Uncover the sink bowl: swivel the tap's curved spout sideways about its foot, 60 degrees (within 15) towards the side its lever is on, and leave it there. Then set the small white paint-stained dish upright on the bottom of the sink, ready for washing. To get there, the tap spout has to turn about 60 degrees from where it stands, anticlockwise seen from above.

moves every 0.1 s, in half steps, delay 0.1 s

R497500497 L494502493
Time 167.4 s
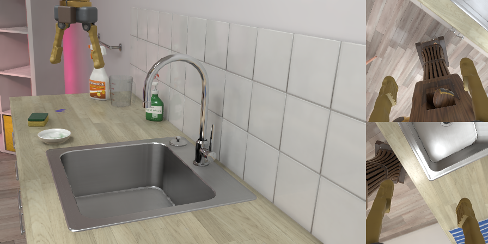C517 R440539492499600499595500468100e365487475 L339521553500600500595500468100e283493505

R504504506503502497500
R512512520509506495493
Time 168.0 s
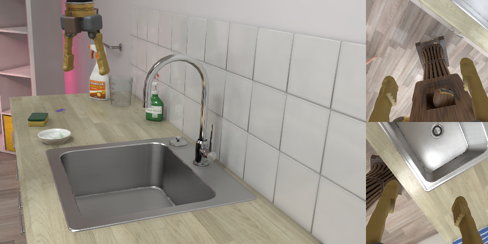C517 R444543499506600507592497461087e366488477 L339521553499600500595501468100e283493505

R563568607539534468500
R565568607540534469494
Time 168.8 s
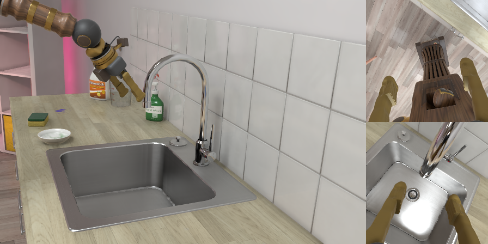C517 R469567539551576539565496424066e370500492 L339521553500600500595500468100e283493505

R548516543522518483500
R535508527516512487460
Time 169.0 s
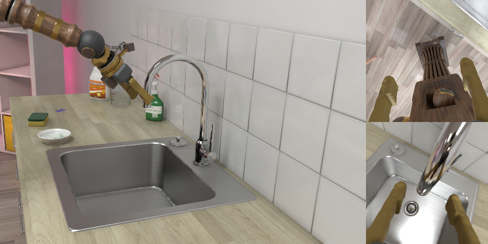C517 R475570545558570541559498419066e373504495 L339521553499600500595500468100e283493505

R522502515510508491460
R509502504506504496460
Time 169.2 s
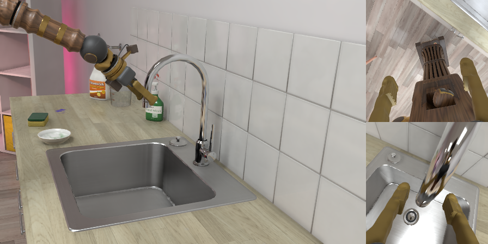C517 R477570547562567542557499418056e375506496 L339521553499600500595500468100e283493505

R503498497503502497470
R500498494
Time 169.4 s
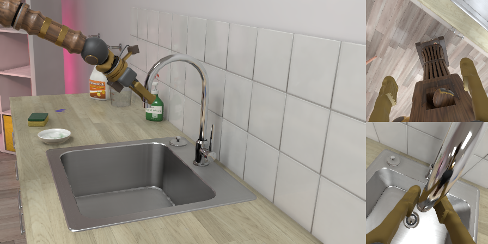C517 R479571549563565542555500417022e376507497 L339521553499600500595500468100e283493505

hold
hold
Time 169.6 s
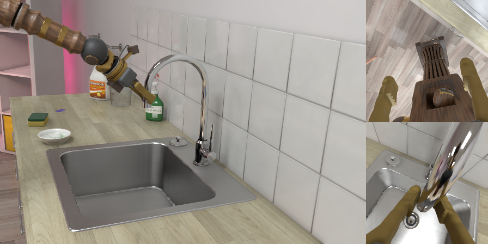C517 R479571549563565542555500417022e376506497 L339521553499600500595500468100e283493505

L494504493
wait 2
R502498490
R507498481503496499500
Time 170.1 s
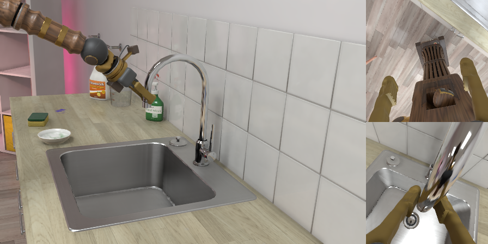C517 R479571549563565542555500417022e376506497 L339521553499600500595501468100e283493505

R516498465501490498500e540508497
R534498440500482500500e567496473
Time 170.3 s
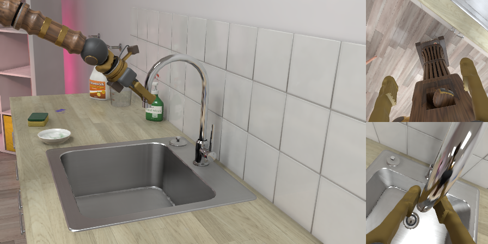C517 R479571548563565542556500417022e377506496 L339521553499600500595500468100e283493505

R551498421502476501500e586494457
R573498408503474499500e602506448
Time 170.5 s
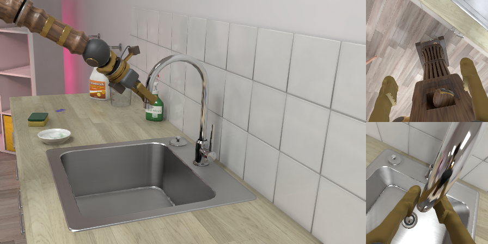C517 R480571545560565547562500421022e382502491 L339521553500600500595500468100e283492505

R590496409503472499500e613522448
R603496418501472498500e619546455
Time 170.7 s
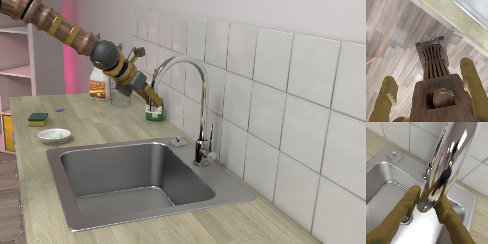C517 R485571538555565553569501428022e390500484 L339521553500600500595500468100e283492505

R610496429501470498500e619566465
R608496446501472496500e615584477
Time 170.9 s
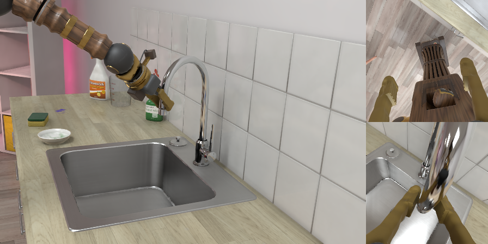C517 R493571531549565558576501435022e400501477 L339521553500600500595500468100e283493505

R600496460501474496500e605598486
R579496473499482497500
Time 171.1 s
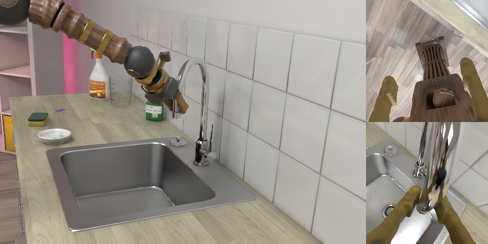C517 R503571526542565563582501443022e410506472 L339521553500600500595500468100e283493505

R554496483499488497500
R530496490
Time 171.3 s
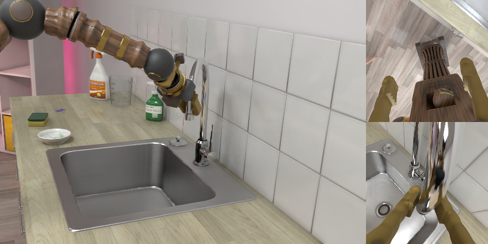C517 R511571523537565566587501450021e418512469 L339521553500600500595500468100e283493505

R512496492501500498500
hold
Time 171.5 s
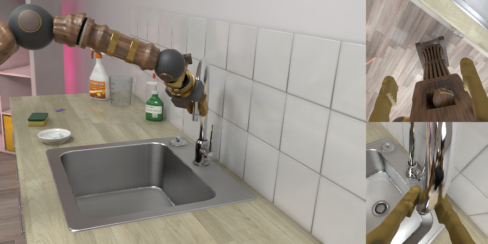C517 R514571523535565567588501453021e421516468 L339521553499600500595500468100e283493505

hold
hold
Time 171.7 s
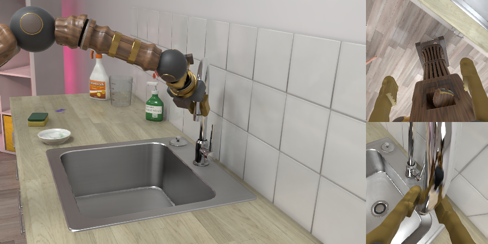C517 R515571523535565568588501453020e422516468 L339521553499600500595500468100e283493505

R498496495501504498526
hold
hold
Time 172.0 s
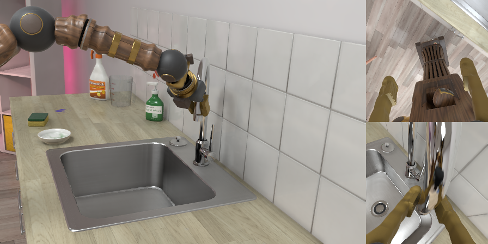C517 R515571523536564568588500453023e422516468 L339521553499600500595501468100e283493505

hold
R496498494500500500500
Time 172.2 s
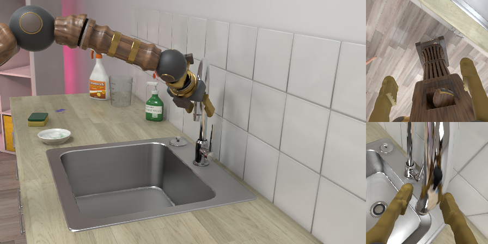C517 R515570523537564567588500452046e421516468 L339521553499600500595501468100e283493505

hold
R491498486500500500524
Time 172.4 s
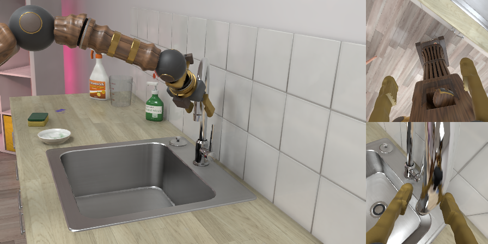C517 R515570523537564567588500452046e421516468 L339521553499600500595501468100e283493505

R482498469
R462500450499502504522
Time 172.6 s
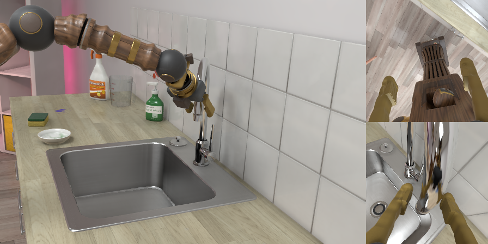C517 R515570522537564567588500452046e421516467 L339521553499600500595501468100e283493505

R436504434497506512500
R409514453496508520495e455458521
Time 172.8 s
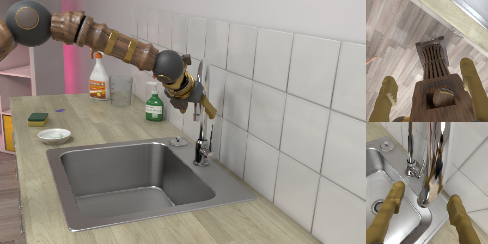C517 R513571520537564567588500452070e420512465 L339521553499600500595501468100e283493505

R388526501494510526500e442470554
R378536548493512528495e435486582
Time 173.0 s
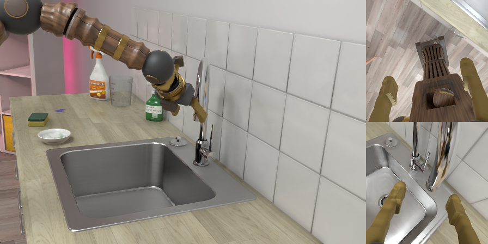C517 R505572513535567566586505449065e415506464 L339521553499600500595501468100e283493505

R375540577493512529500e432500596
R376542584493512529494e433512598
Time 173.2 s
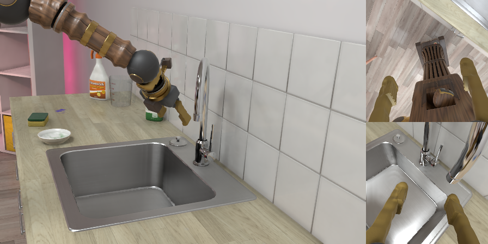C517 R495575517532571563584511446060e409502468 L339521553499600500595501468100e283493505

R376542584495512530500e436520597
R377542583495512530495e436528595
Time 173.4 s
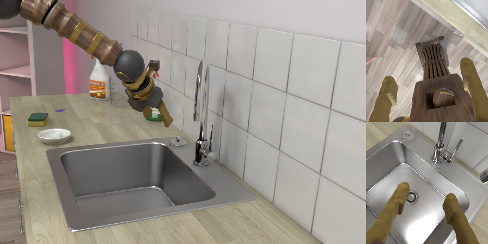C517 R484578525528574561580517443054e402501474 L339521553499600500595501468100e283493505

R378540585495512530500
R378542585492512531495
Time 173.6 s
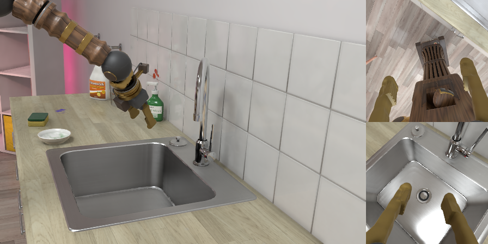C517 R473582532523578559576523439049e395501481 L339521553499600500595501468100e283493505

R378542585495512530500
R378540585495512530495e439552579
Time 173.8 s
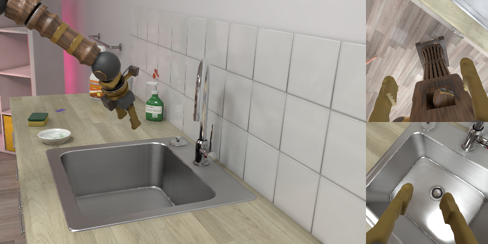C517 R463586540518581556571529436044e389502486 L339521553499600500595501468100e283492505

R378538585495514530500e440556575
R376538584495514530495e443562572
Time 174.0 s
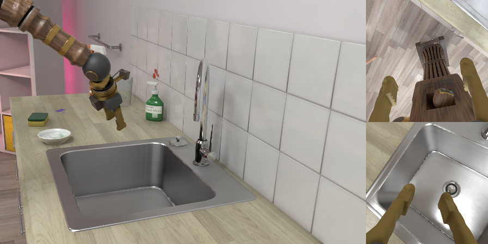C517 R452590548513583554565534432039e383503491 L339521553499600500595501468100e283492505

R378540585495512530500e451562564
R379540583495512530495e457566560
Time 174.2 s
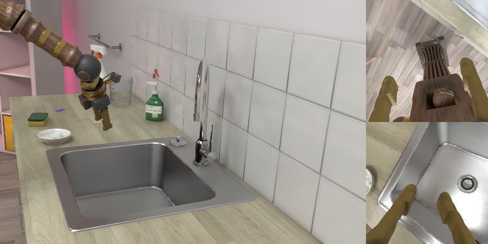C517 R441593556508585552559538429034e377506496 L339521553499600500595501468100e283493505

R379540583495512528500e470564553
R379542583495512528496e484562545
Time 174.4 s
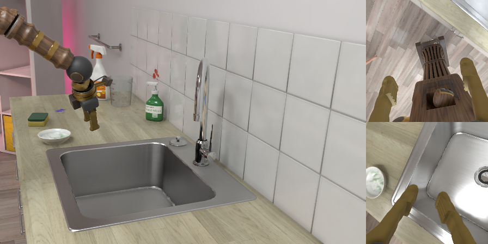C517 R430597564501587550552542426028e371510500 L339521553499600500595501468100e283493505

R379544583495514528500e502560539
R385548579497514529500e510566540
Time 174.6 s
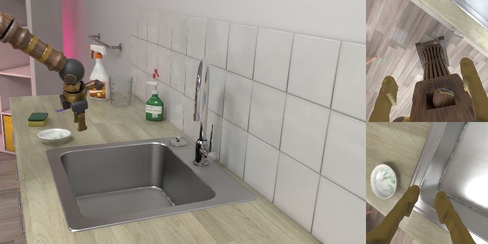C517 R419601572496588548546544423024e368513503 L339521553499600500595501468100e283493505

R394550572498512527500e516572541
R412546560497510523500e514576540
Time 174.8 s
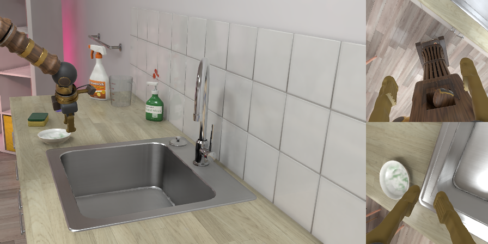C517 R409606580490588547538546420024e367515505 L339521553499600500595501468100e283493505

R436536543e515568534
R461522523
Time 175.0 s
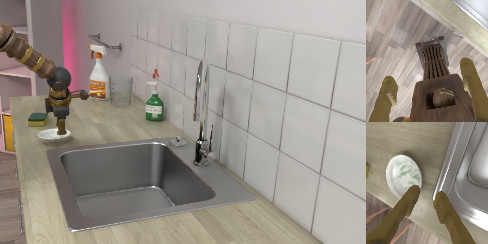C517 R402609585486588546534548419024e367519507 L339521553499600500595501468100e283492505

R480508507
R494500500502500501500
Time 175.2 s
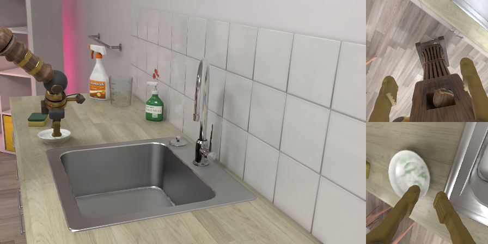C517 R396613589484588545530548418024e367521508 L339521553499600500595501468100e283493505

hold
hold
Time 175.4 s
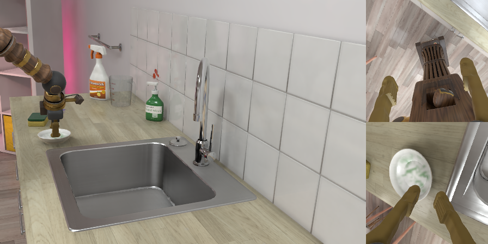C517 R395614590484587546530549418024e367522509 L339521553499600500595501468100e283493505

hold
hold
